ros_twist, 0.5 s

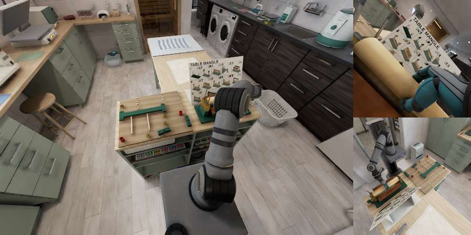R 518 -320 133, 18 -2 -98, 98 -1 18, 44, tips 12 10 104, 17 67 105, 3 68 105. Base. Head -13 52. Camera 13 141 685, 60 -14 -79, -23 -97 0

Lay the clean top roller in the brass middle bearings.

twist: {linear: {x: 0.000, y: 0.000, z: 0.001}, angular: {x: 0.00, y: 0.00, z: 0.00}}
gripper: {position: 0.059}
thumb: {thumb_x: 0.001, thumb_y: -0.028, thumb_z: 0.001}
index: {index_x: 0.000, index_y: 0.024, index_z: 0.001}
middle: {middle_x: 0.000, middle_y: 0.023, middle_z: 0.001}
cmd_vel: {linear: {x: 0.000, y: 0.000}, angular: {z: 0.000}}
head: {pan: 0.00, tilt: 0.00}
